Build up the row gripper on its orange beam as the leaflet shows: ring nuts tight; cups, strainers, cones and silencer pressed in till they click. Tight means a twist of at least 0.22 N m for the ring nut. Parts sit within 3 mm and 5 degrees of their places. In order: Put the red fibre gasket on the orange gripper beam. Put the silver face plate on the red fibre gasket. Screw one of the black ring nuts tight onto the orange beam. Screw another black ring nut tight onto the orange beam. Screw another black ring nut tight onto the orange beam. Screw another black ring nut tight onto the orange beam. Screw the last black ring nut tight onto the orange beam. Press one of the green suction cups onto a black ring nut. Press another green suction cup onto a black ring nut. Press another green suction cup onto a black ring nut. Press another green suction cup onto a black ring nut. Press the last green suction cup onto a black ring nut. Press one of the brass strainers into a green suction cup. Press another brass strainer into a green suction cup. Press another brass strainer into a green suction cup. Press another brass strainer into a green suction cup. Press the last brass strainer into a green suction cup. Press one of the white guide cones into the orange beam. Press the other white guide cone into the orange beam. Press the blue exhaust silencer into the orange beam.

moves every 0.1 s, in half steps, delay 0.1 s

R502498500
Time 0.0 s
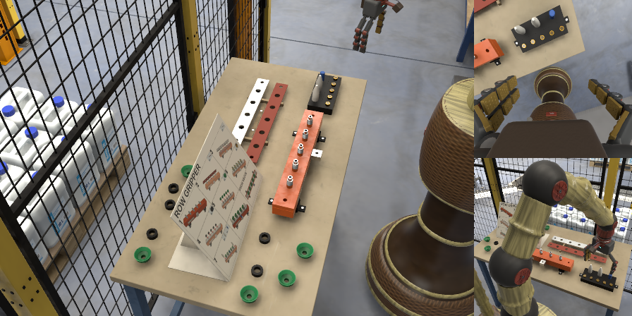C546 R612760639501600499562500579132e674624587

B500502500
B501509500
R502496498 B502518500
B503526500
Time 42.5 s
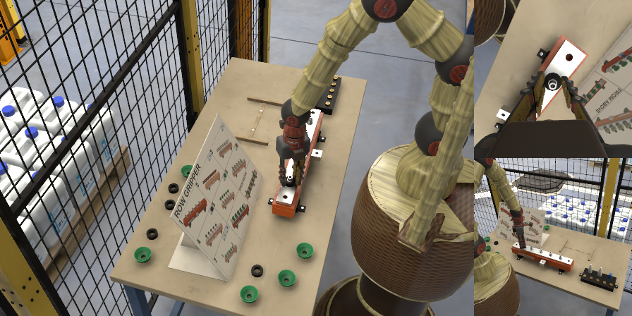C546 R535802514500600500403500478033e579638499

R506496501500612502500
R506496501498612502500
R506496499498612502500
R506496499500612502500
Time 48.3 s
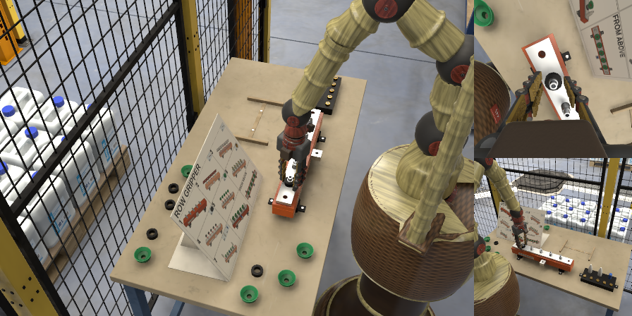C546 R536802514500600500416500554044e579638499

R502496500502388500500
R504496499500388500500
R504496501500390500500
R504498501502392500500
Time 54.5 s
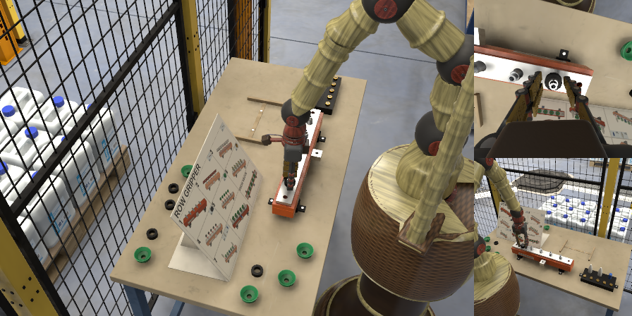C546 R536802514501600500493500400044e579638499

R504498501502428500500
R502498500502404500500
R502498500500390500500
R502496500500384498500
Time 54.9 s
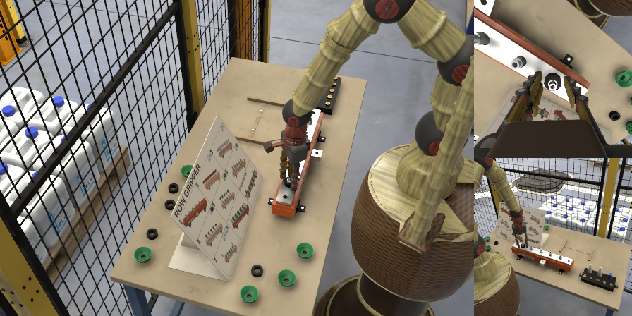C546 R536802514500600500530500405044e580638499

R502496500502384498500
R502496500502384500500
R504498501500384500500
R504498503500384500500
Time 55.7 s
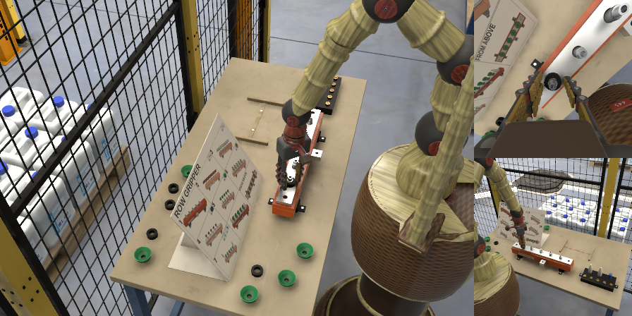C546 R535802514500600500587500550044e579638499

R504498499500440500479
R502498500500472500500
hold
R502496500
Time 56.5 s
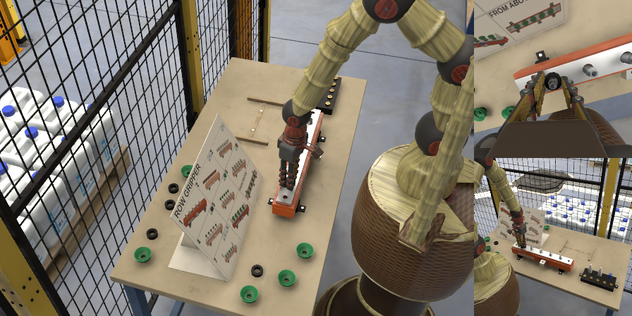C546 R536802514500600500556500583033e579638499

hold
hold
R504498501500516500500
R504498501500542500500
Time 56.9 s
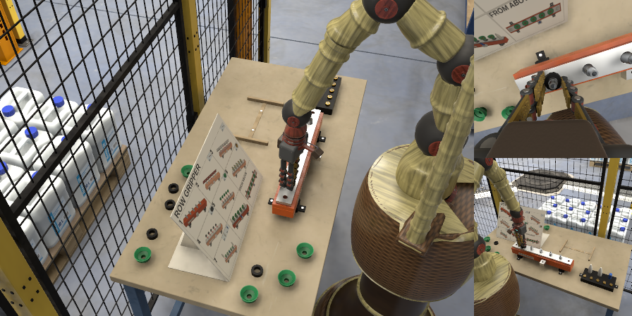C546 R536802514500600500556500583032e579638499

R504498501500572500500
R504498501498598500500
R504498501498612500500
R504498501498614502500
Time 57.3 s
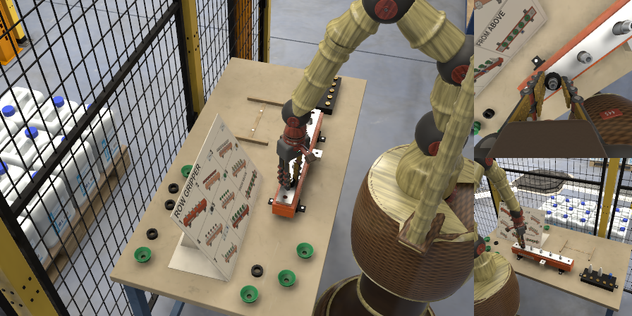C546 R536802514500600500582500557032e579638499

R504498501498616502500
R504498501498616502500
R504498501500616502500
R504498501500616502500
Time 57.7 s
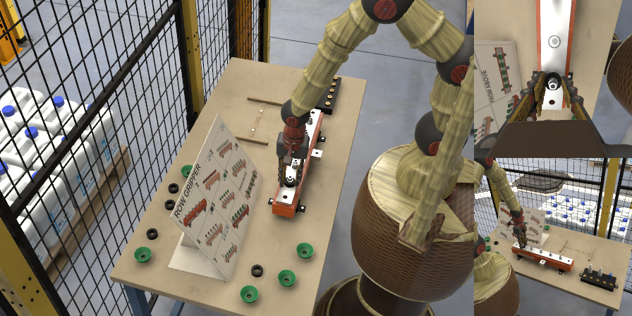C546 R535802514501600500594499467032e579638499

R504498501500608502500
R504498501500592502500
R504498501500564500500
R504498501500532500500
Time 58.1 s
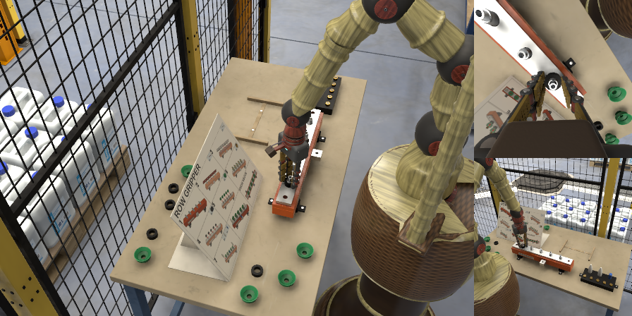C546 R536802514500600500547500412033e579638499

hold
R500498500
hold
R500498500500504502519
hold
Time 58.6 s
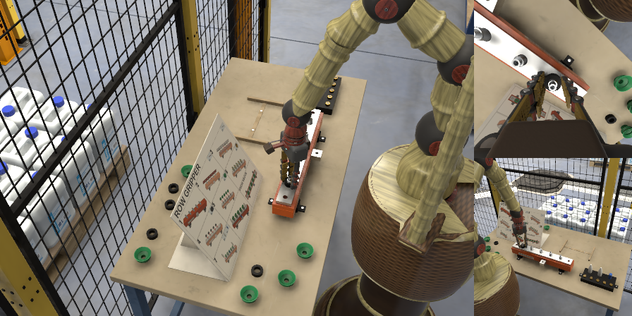C546 R536802514500600500536500407033e579638499

hold
R500498500500502500500
hold
hold
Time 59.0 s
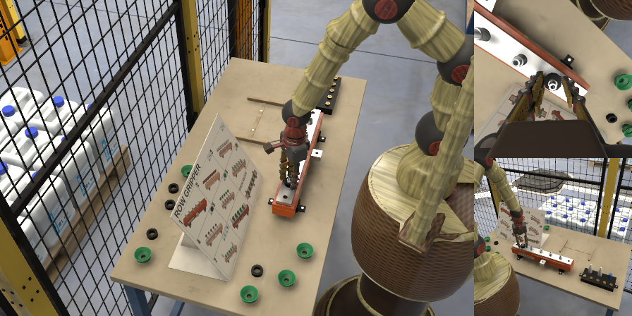C546 R535802514500600500535500406041e579638499

hold
hold
R504488501
R504472501
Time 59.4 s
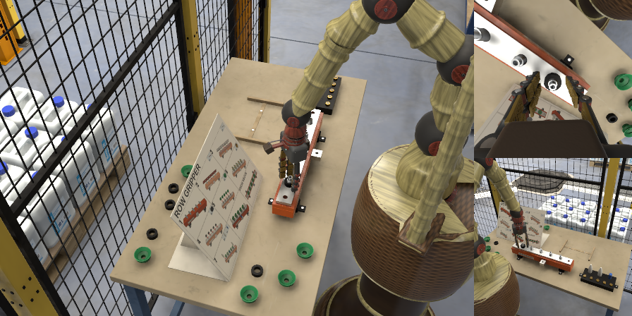C546 R536802514500600500534500406052e579638499

R501452494500496500500
R494434483500490500500
R487440462500478500504
R478466440500464500500
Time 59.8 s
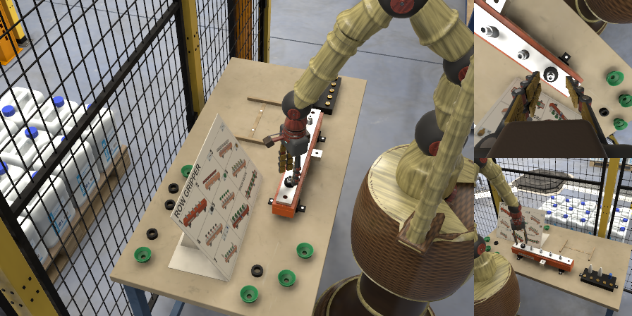C546 R535794512500600500537500407052e586633496

R470496423498452500500
R464518414498446500500
R464530412498446500500
R466536412498446500500
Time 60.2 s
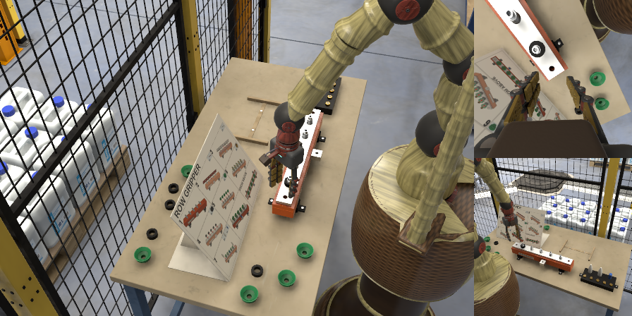C546 R528792495500600501568500427056e584633489

R468536413498446500500
R468536413498446502500
R466536410498446502500
R465538406498442502500
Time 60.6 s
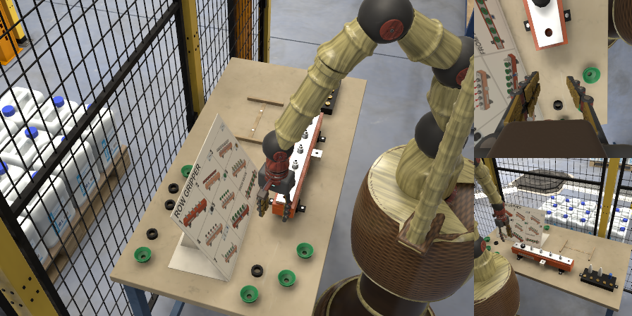C546 R521799479501600501588500453056e574639481

R463538404498440502500
R463540404498442502500
R466536414498448502500
R474528430498456500500
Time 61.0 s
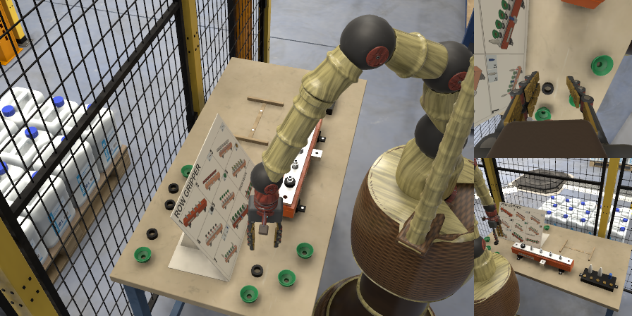C546 R512809457500600501600500498056e564647470

R481520449498468502500
R489512466498478502500
R495506479498486502500
hold
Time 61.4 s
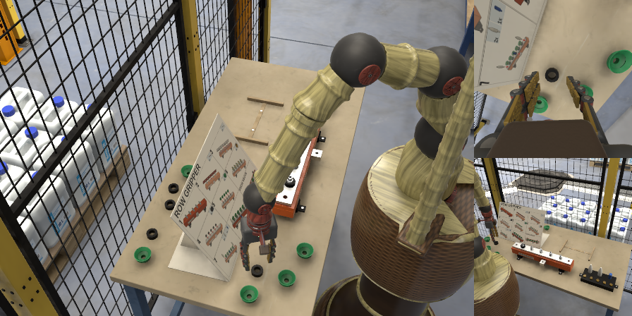C546 R508813447500600501598499520056e559652463

R500498498
hold
hold
R502510502
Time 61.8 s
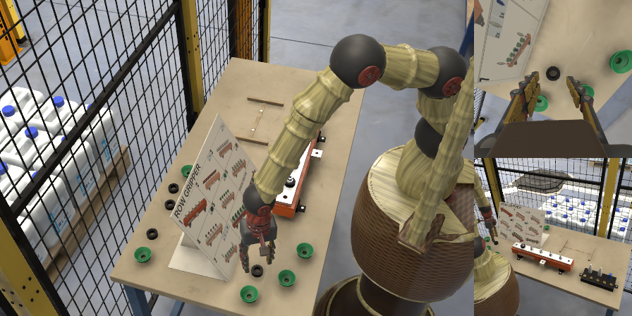C546 R508813447500600500598500521056e559653463

R501526504500498500500
R501540506
R501542504
R504534503
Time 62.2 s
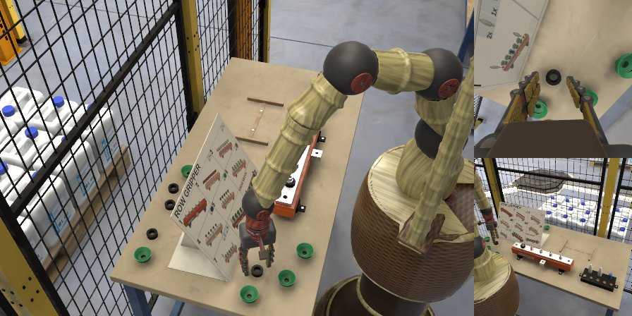C546 R507820448501600500598499522056e556656462

R504522501
R504508501
hold
hold
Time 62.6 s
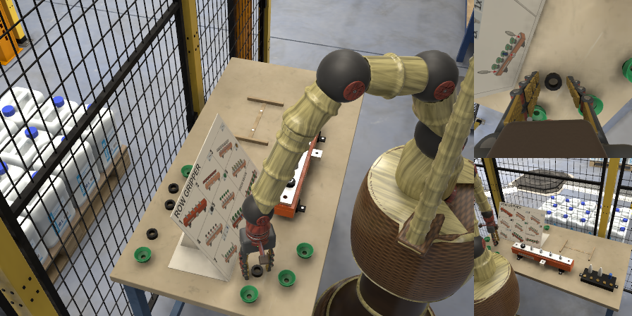C546 R508825448500600500598500522056e553661461

R502498500500500500467
R502498500
hold
hold
hold
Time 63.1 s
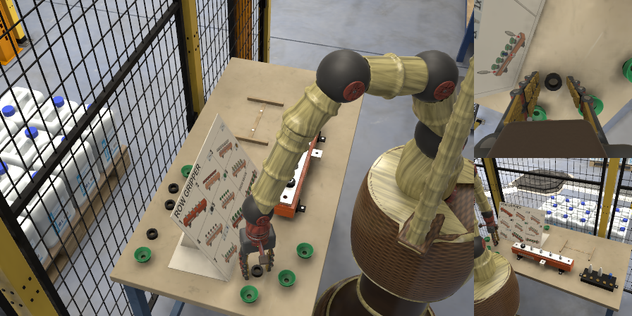C546 R507825448500600500598500522055e553661461

hold
hold
hold
hold
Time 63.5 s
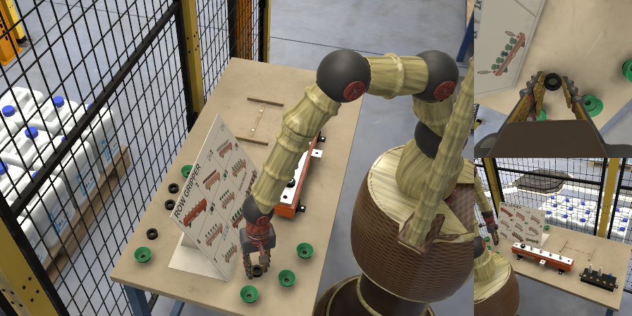C546 R508825448500600500598500522034e553661461

hold
hold
hold
R504480501
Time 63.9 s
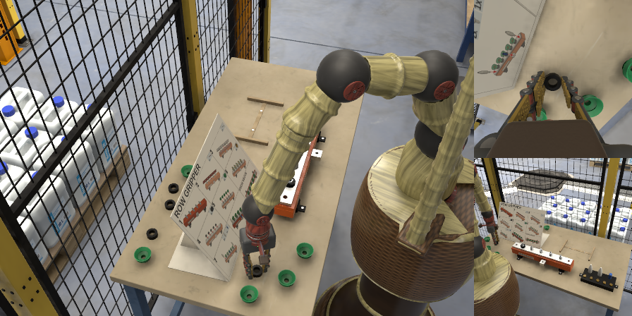C546 R508825448500600500598500522033e553661461

R504462503500496500500
R506438513500484502500
R513426526500470500500
R520430541500452500500
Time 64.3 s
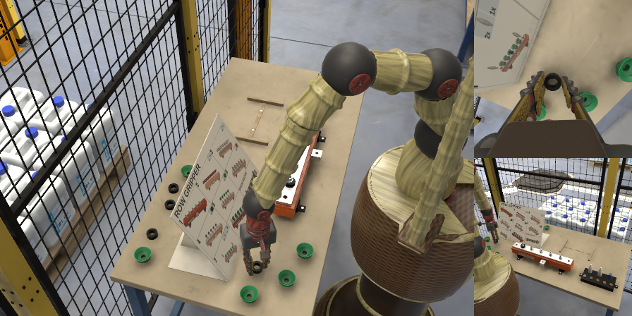C546 R508818449500600500596500526033e556656463

R523446550502436498500
R524462556502428498500
R524470558502426498500
R526476560502426500500
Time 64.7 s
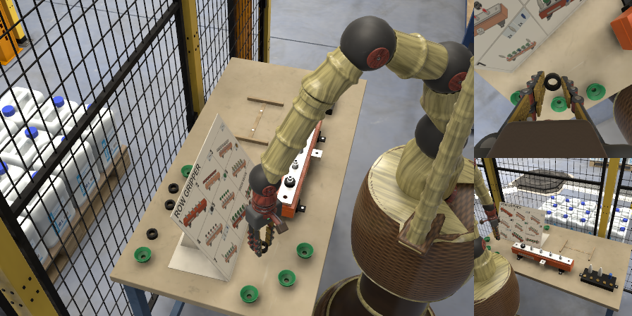C546 R512806458500600500577500564033e565646470

R526476560502426500500
R526476558502426500500
R528478558502426500500
R528478562504422501500
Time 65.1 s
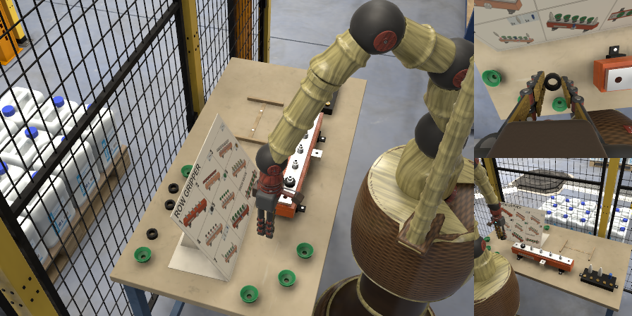C546 R517802471500600499533501594033e570641477

R529476567504416501500
R530474571502412498500
R532474573502408498500
R532472575504404501500
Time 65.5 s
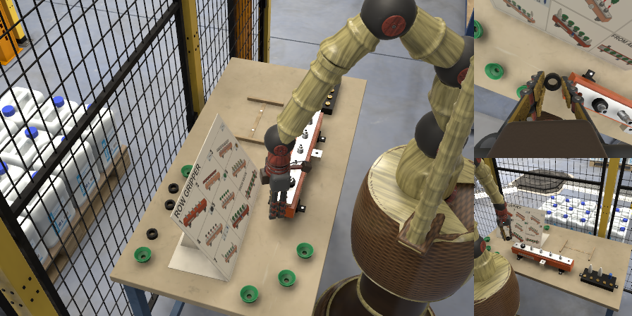C546 R522797484500600499474501597033e576637484

R534472575504404501500
R534472575504404501500
R534472577504404499500
R532472577504404499500
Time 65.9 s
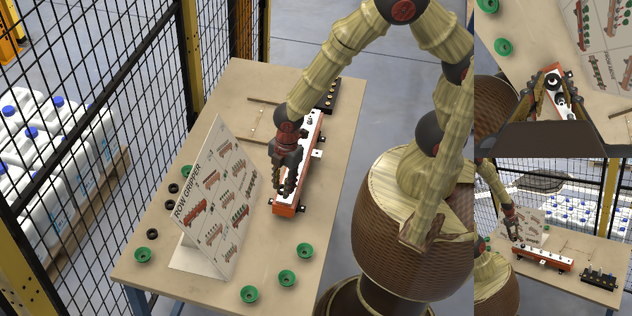C546 R529792500499600499418500558033e584633491

R532474577502404498500
R534480575502406498500
R534484573504408499500
R529494567504416501500
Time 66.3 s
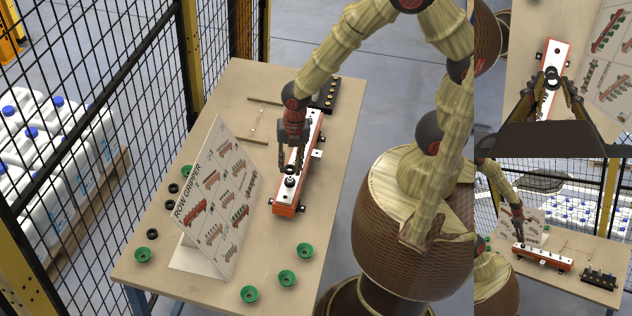C546 R535788516500600499400500492033e590631497

R524504558502426500500
R520512547502440498500
R515516536502454498500
R511518524502472500500
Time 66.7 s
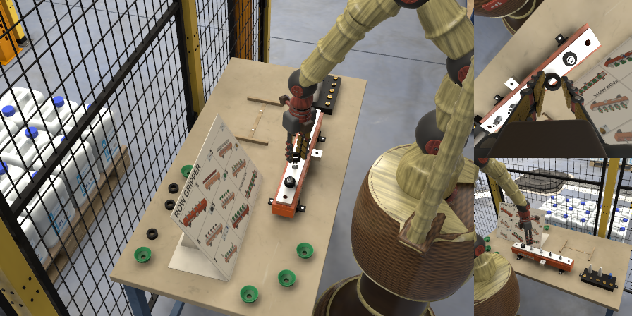C546 R540788528500600499419499442033e592631502

R508516513502484500500
R505508505
hold
hold
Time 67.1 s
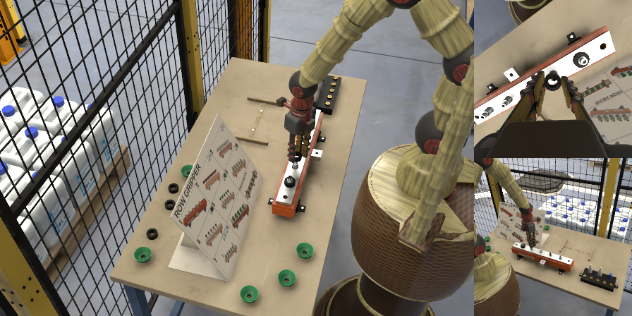C546 R541792532500600500428500431033e590633504

hold
R502508500500494500500
R500518498500488500500
R502524498
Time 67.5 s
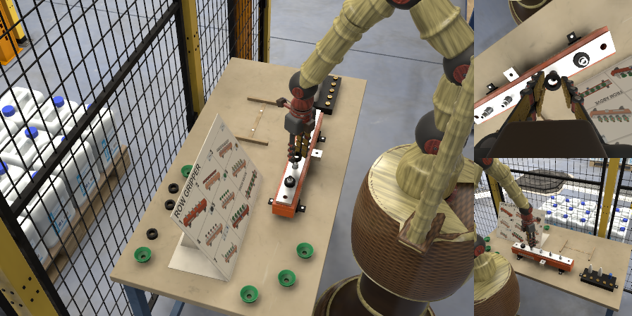C546 R541793531500600500429500430033e589633505

R502520500
R502518500500500502500
R504518501
R504520501
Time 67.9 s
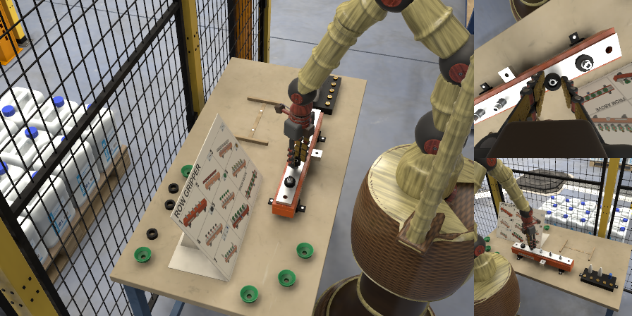C546 R541797531501600500432500427033e585636507

R502518500500504500500
R502510500500526500500
R504502501500554502500
R504502501500584502500
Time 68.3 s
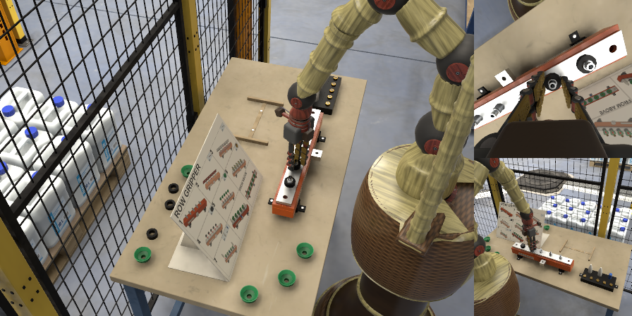C546 R541801531500600500427500432033e583638508

R504502501500604502500
R504502501498612502500
R504502501498612502500
R504502501498614502500
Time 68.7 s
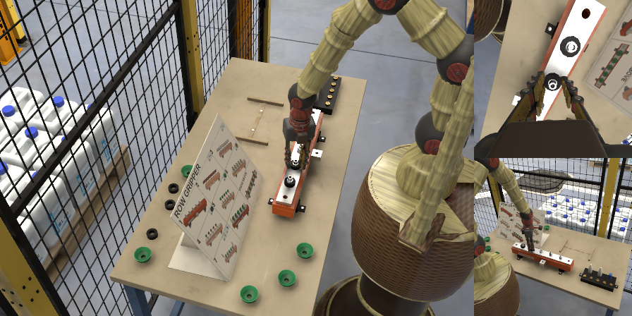C546 R541801531500600500400500494033e583638508

R506502501500614502500
R506502501500614502500
R506502499500614502500
R506502499498614502500
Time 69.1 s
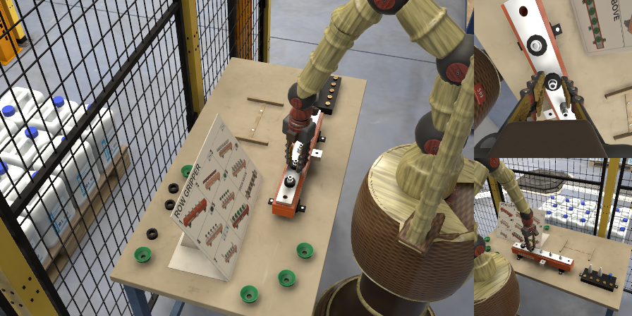C546 R541801531500600500427500568033e583638508

R506502499498612502500
R504502499498612500500
R504502499498614500500
R504502499498614500500
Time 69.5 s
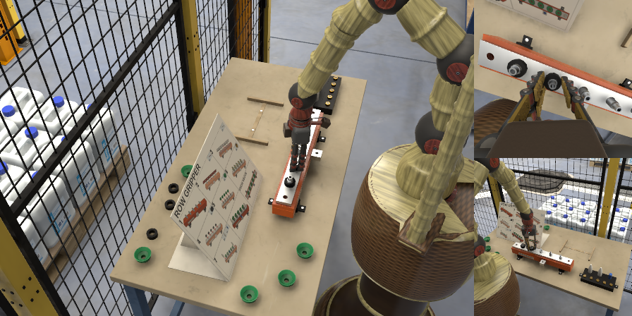C546 R541801532500600500499500600033e583638508

R504502499498614502500
R505502497498614502500
R504502499498614502500
R504502499498612502500
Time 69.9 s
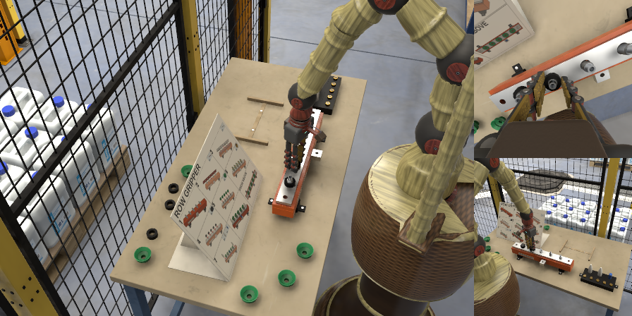C546 R541801532500600501573499569033e583638508

R502502498498614502500
R502502498497614504500
R502502498497614504500
R502502498500614502500
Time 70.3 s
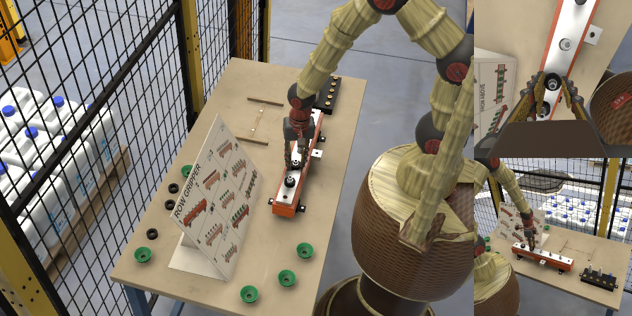C546 R541801532501600500600499494033e582638508

R502502498500614502500
R502502498500612502500
R502502500500612502500
R502502500500614502500
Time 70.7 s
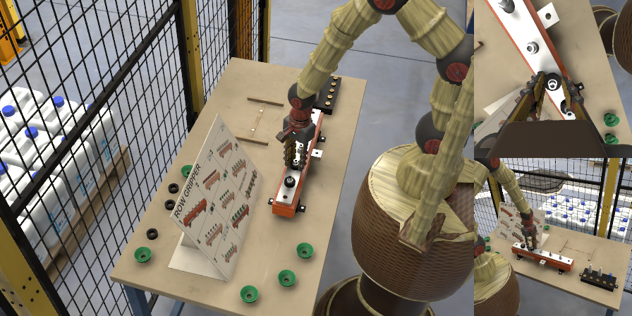C546 R541802531501600500564500423033e582638508

R502502500500612502500
R502502500500596502500
R502502500500574502500
R502502500500542502500
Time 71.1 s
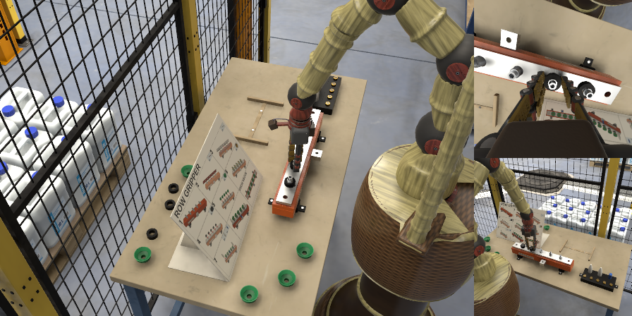C546 R541802531501600500493500400033e582639508

hold
R502502500500504500500
hold
hold
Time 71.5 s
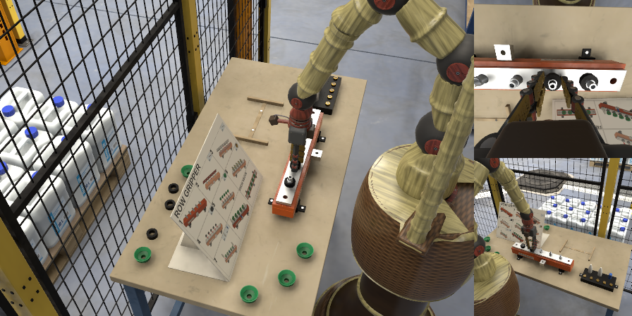C546 R541802531500600500475500403033e582639508

R504502501500500502511
hold
hold
hold
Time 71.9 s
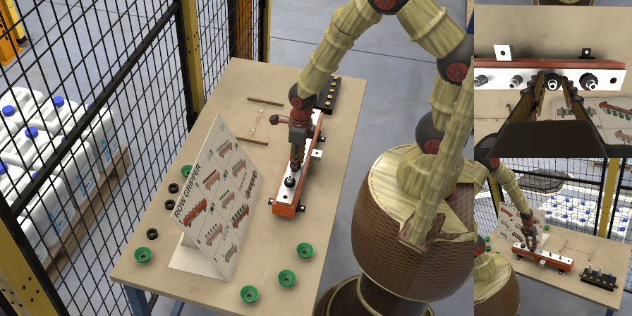C546 R541802531500600500474500403033e583638508

hold
R502500500
hold
hold
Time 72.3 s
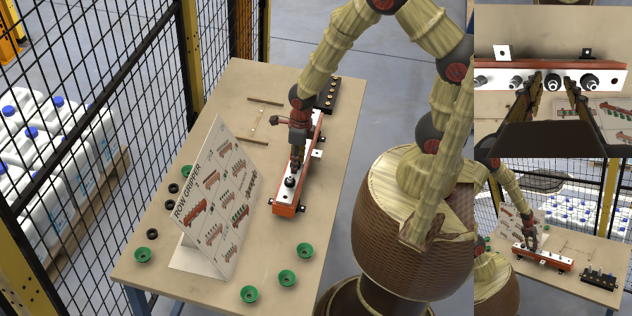C546 R541802531500600500474500403044e582639508

R504496501500496500500
R504496501500474500500
R502496500502446500500
R502496500502418500500
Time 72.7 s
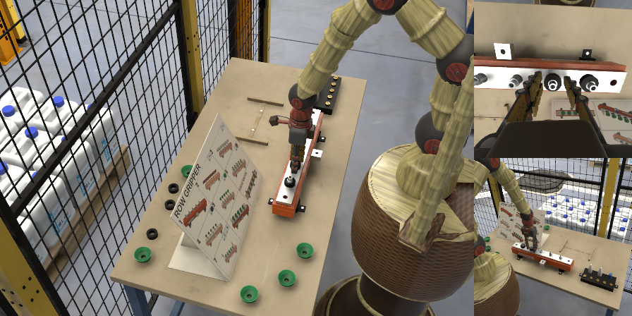C546 R541802531500600500481500402044e582639508

R502498500500398498500
R504498501500390498500
R502496500500388500500
R502496500500388500500
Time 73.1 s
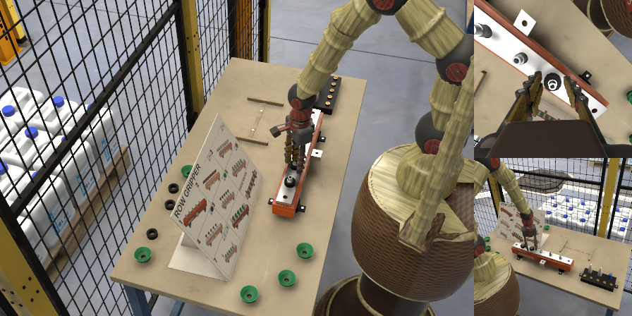C546 R541802531501600500548500412044e582639508

R504496501500390500500
R504498501500390500500
R502496500502388500500
R502496500502388500500
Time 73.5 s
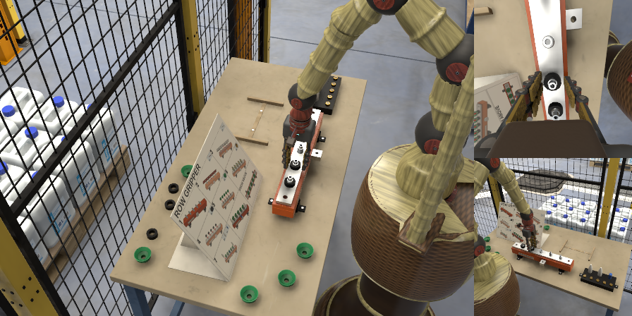C546 R541802531500600500597500474044e583639508

R502496500500388500500
R504498501500390500500
R504498501500390500500
R504496501502388498500
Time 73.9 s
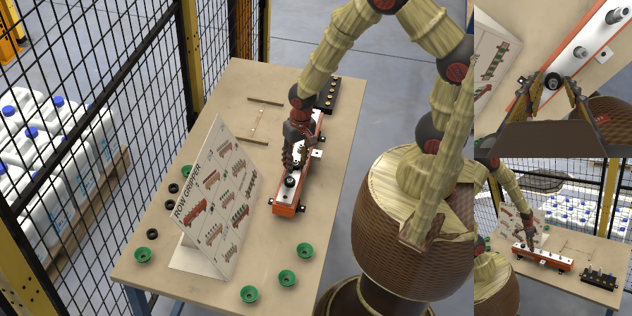C546 R541802531500600500585500552044e583639508

R502496500502388498500
R502496500500388500500
R502496500500390500500
R502496500502390500500
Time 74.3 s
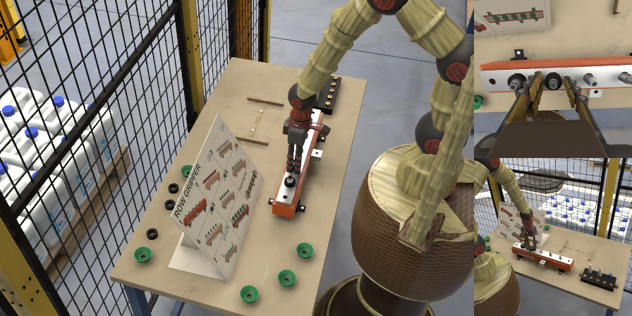C546 R541802531500600500521500598044e583638508

R502498500502388500500
R504498501500388500500
R504496501500388500500
R502496500502390500500
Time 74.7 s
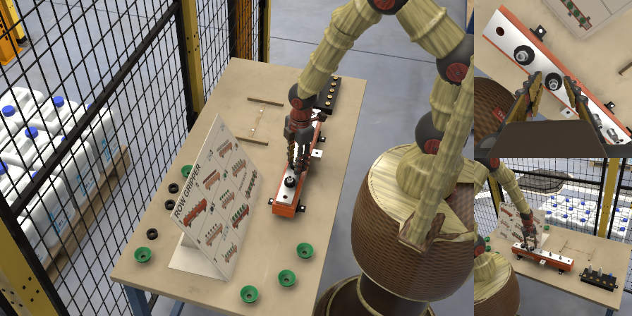C546 R541802531500600500452500588044e583638508

R502496500502390500500
R502496500500388498500
R502496500500388498500
R502498500502388500500
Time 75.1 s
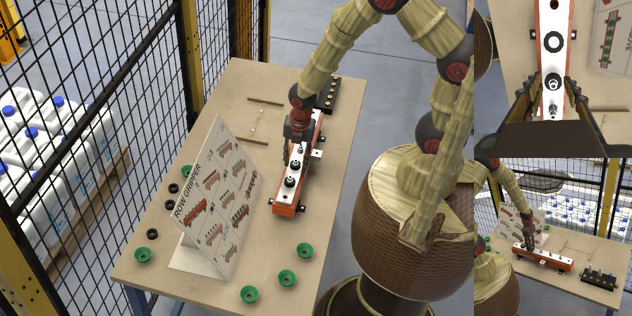C546 R541801531500600500401500516044e583638508

R504498501502392500500
R504496501500408500500
R502496500500428500478
R502496500500458500500
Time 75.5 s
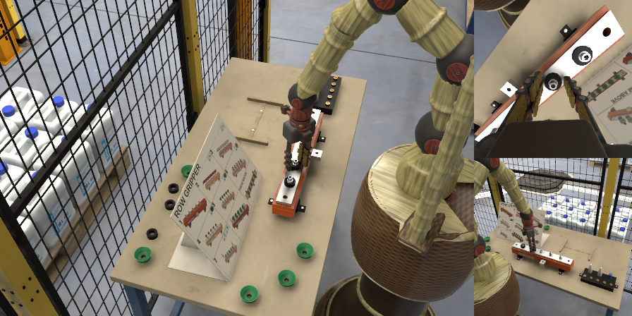C546 R541801531500600500418500443044e583638508

hold
hold
hold
hold
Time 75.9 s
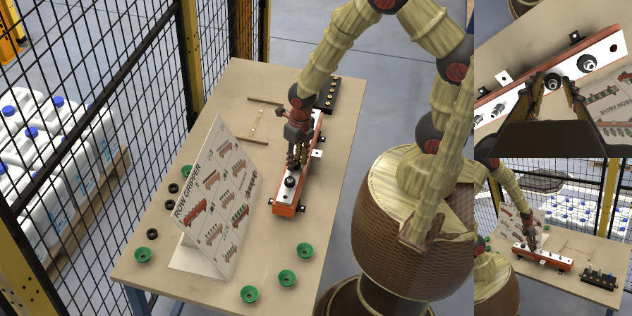C546 R541801531500600500429500429035e583638508

hold
hold
R502498500500504500500
R504498501500526502500
